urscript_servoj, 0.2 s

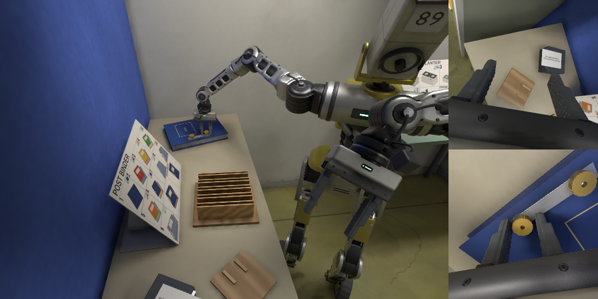R joints 71 134 -124 74 122 -51 84, -97 -677 862, 0 0 -100, 35 -94 0, 32. L joints 131 5 -114 85 98 -51 -94, 532 -84 1179, 60 -28 -75, -4 -95 32, 70. Torso joints 438. Base. Camera 863 -138 1540, -74 -34 -59, -40 92 -2
servoj([1.2428, 2.3330, -2.1595, 1.2854, 2.1340, -0.8909, 1.4656]) # right
rq_move(180) # right
servoj([2.2779, 0.0883, -1.9824, 1.4863, 1.7111, -0.8912, -1.6351]) # left
rq_move(93) # left
set_torso([0.438])
set_base([0.000, 0.000, 0.0000])

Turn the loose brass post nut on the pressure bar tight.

servoj([1.3059, 2.3614, -2.1329, 1.2847, 2.0438, -0.9380, 1.0446]) # right
set_base([0.000, 0.000, -0.0001])
